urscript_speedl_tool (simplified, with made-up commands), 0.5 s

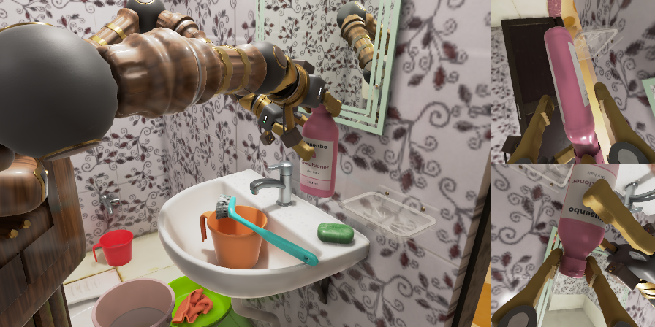R 140 141 657, 58 40 71, -78 1 63, 37. L 139 220 660, 69 46 -57, 65 -2 76, 70. Camera 1182, 0 36 93, 100 0 0

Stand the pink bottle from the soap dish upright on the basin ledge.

right: speedl(in_tool([0.000, 0.006, 0.000, 0.00, 0.00, 0.01]), a=5)
right: rq_move(191)
left: speedl(in_tool([0.003, -0.001, -0.005, 0.00, 0.01, -0.01]), a=5)
left: rq_move(76)
